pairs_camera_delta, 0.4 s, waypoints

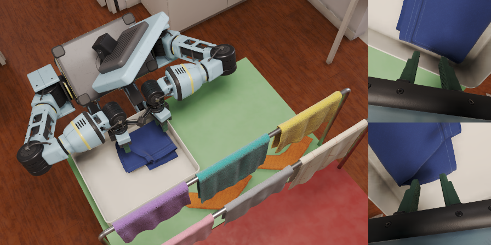R -231 92 1660, 9 58 81, 38 73 -57, 36. L -91 12 1687, 11 58 80, -64 -57 51, 35. Base. Camera 2372, -4 -49 -87

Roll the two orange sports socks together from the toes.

R: position x=+12 y=+43 z=-48 rotation rx=+1.8 ry=+16.7 rz=+21.5 | L: position x=+45 y=+30 z=-34 rotation rx=-3.4 ry=-16.0 rz=-22.3 | base forward=+0 left=+0 turn_left=+0.0
